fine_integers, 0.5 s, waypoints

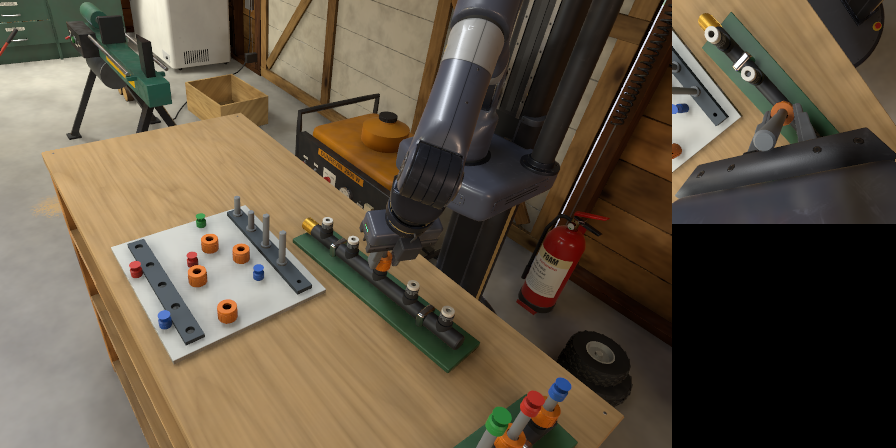R 477 205 76, -13 -32 -94, -93 37 1, 28. Base. Camera 928 588 577, -53 -60 -60, -79 60 10
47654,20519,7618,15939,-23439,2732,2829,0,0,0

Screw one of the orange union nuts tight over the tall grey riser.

48029,20005,7520,1094,-27871,225,0,-2,10,2
